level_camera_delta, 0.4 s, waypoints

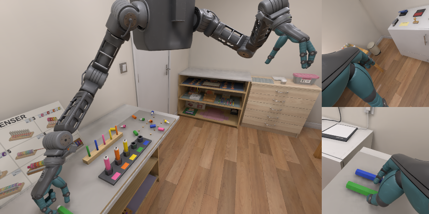R -356 519 304, 35 92 -17, -43 0 -90, 17, tips 16 25 125, 15 69 125, 6 44 74, -10 40 66. L 471 93 568, 0 100 0, -56 0 83, 96, tips 15 12 123, 21 -106 124, 4 -106 125, -13 -107 122. Base. Camera 570, -1 43 90, 100 1 0

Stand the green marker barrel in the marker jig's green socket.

R506524495500501500499t500499500i500500500m500500500r500500500 L500500500 B500500500
